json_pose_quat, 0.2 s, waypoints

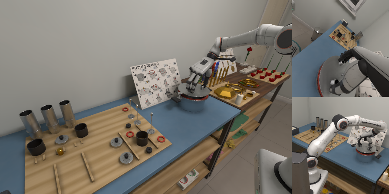R 545 -370 158, 5 -4 -100, 44 90 -1, 106, tips 22 3 177, 35 127 178, 8 132 178, -14 61 80, -31 60 73. Base. Camera 383 532 571, 46 -73 -50, -84 -54 2
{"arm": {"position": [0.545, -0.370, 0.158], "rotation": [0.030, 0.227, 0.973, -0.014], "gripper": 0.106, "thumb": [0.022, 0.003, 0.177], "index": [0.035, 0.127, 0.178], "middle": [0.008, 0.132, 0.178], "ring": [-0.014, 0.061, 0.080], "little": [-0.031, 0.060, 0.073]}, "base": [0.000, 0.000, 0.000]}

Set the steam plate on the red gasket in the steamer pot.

{"arm": {"position": [0.545, -0.370, 0.154], "rotation": [0.034, 0.226, 0.973, -0.014], "gripper": 0.090, "thumb": [0.023, 0.041, 0.175], "index": [0.027, 0.110, 0.178], "middle": [0.013, 0.109, 0.175], "ring": [-0.014, 0.062, 0.079]}}
